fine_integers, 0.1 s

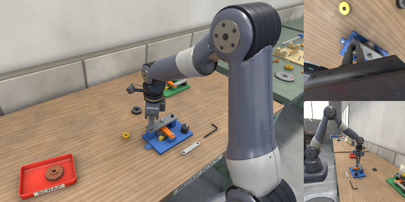R 485 -21 81, 0 0 -100, 77 -63 0, 12. Base. Camera 14 365 641, 63 -51 -59, -60 -80 5
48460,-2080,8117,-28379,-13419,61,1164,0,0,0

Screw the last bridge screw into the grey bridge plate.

48524,-2056,8075,-30776,-6154,60,0,1,-4,-3
